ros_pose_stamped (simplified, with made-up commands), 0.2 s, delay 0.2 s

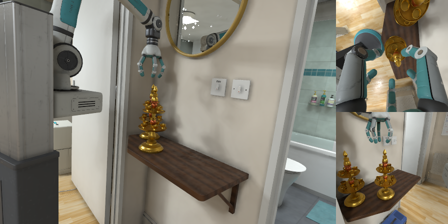R 492 -99 403, 0 0 -100, -3 -100 0, 80, tips 0 -48 147, 46 -15 147, 29 39 146, -28 39 146, -46 -15 146. Base. Camera -397 -694 384, 87 46 -16, 48 -87 9
pose: {position: {x: 0.4920, y: -0.0993, z: 0.4035}, orientation: {x: 1.000, y: -0.016, z: -0.002, w: 0.002}}
gripper: {position: 0.0798}
thumb: {thumb_x: 0.0000, thumb_y: -0.0480, thumb_z: 0.1465}
index: {index_x: 0.0456, index_y: -0.0151, index_z: 0.1467}
middle: {middle_x: 0.0285, middle_y: 0.0386, middle_z: 0.1465}
ring: {ring_x: -0.0282, ring_y: 0.0385, ring_z: 0.1464}
little: {little_x: -0.0459, little_y: -0.0152, little_z: 0.1462}
base: {forward: 0.0000, left: 0.0000, turn_left: 0.000}

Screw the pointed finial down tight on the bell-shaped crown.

pose: {position: {x: 0.4930, y: -0.0793, z: 0.4106}, orientation: {x: 0.990, y: 0.139, z: -0.003, w: 0.000}}
gripper: {position: 0.0801}
thumb: {thumb_x: 0.0000, thumb_y: -0.0484, thumb_z: 0.1464}
index: {index_x: 0.0456, index_y: -0.0153, index_z: 0.1466}
middle: {middle_x: 0.0287, middle_y: 0.0386, middle_z: 0.1464}
ring: {ring_x: -0.0283, ring_y: 0.0386, ring_z: 0.1463}
little: {little_x: -0.0459, little_y: -0.0152, little_z: 0.1461}
